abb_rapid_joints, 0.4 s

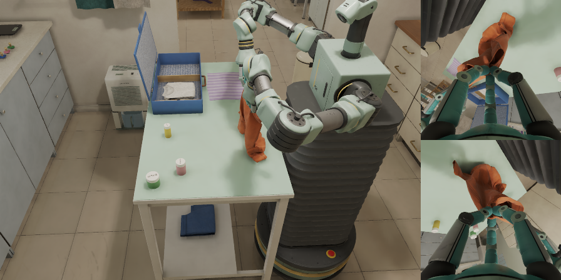R joints 108 44 -88 123 144 -89 1, 368 -99 1100, -9 36 -93, -23 90 37, 3, tips 0 -5 148, 8 7 148, -10 8 148. L joints 105 38 -84 122 141 -89 8, 367 58 1099, -9 -36 -93, 22 90 -37, 2, tips 0 6 149, 8 -7 149, -8 -7 149. Torso joints 377. Base. Camera 573 1094 1855, -3 -75 -66, -100 4 -1
T_ROB_R: MoveAbsJ [107.8,44.5,-88.2,123.5,143.6,-89.2,0.9], vmax, fine, tool0;
T_ROB_R: g_MoveTo 2.6;
T_ROB_R: Set_thumb [0.0,-4.7,147.7];
T_ROB_R: Set_index [7.7,6.6,147.7];
T_ROB_R: Set_middle [-10.2,7.9,147.8];
T_ROB_L: MoveAbsJ [104.7,37.7,-84.3,122.4,140.6,-89.4,8.2], vmax, fine, tool0;
T_ROB_L: g_MoveTo 2.1;
T_ROB_L: Set_thumb [0.0,5.9,148.5];
T_ROB_L: Set_index [8.3,-6.5,148.5];
T_ROB_L: Set_middle [-8.3,-6.6,148.5];
Set_torso [377.3];
Set_base [0.0,0.0,0.0];

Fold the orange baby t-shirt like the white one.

T_ROB_R: MoveAbsJ [101.6,39.9,-91.2,112.8,139.4,-92.1,-4.8], vmax, fine, tool0;
T_ROB_R: g_MoveTo 0.0;
T_ROB_R: Set_thumb [0.0,5.3,142.7];
T_ROB_R: Set_index [-3.7,-2.1,140.7];
T_ROB_R: Set_middle [0.5,-0.4,140.8];
T_ROB_L: MoveAbsJ [98.9,34.1,-87.6,111.9,137.0,-92.9,1.7], vmax, fine, tool0;
T_ROB_L: g_MoveTo 0.0;
T_ROB_L: Set_thumb [0.0,-6.7,141.5];
T_ROB_L: Set_index [-6.1,3.2,139.6];
T_ROB_L: Set_middle [5.3,3.1,140.3];
Set_base [-0.2,-0.2,0.0];
